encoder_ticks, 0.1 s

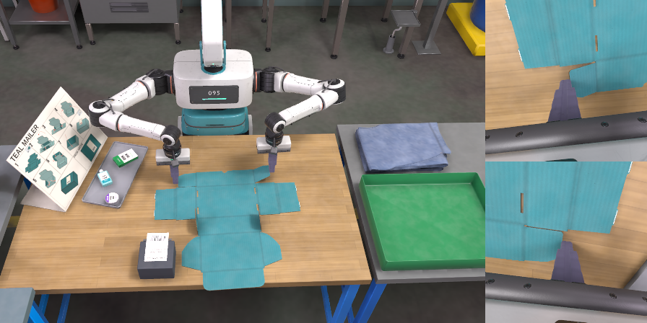R joints 99 43 -94 112 -83 90 -112, 412 -167 12, 0 -2 -100, 3 -100 2, 0. L joints 116 52 -106 116 -75 89 -117, 399 229 54, 0 2 -100, 4 -100 -2, 0. Torso joints 211. Base. Camera 1663 7 1491, -67 5 -74, 5 100 2
3176,2532,975,3324,1102,3075,768,0,3364,2644,841,3363,1200,3058,714,0,211,0,0,2048

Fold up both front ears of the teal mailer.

3173,2534,977,3326,1105,3066,766,0,3364,2626,852,3359,1214,3052,726,0,211,0,0,2048
